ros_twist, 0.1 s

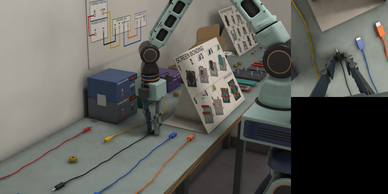R 445 79 28, -2 -8 -100, -99 15 1, 28. Base. Camera -245 1341 659, 47 -82 -34, -87 -50 0

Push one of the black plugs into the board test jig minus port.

twist: {linear: {x: 0.001, y: -0.001, z: -0.024}, angular: {x: 0.00, y: 0.00, z: 0.00}}
gripper: {position: 0.028}
cmd_vel: {linear: {x: 0.000, y: 0.000}, angular: {z: 0.00}}
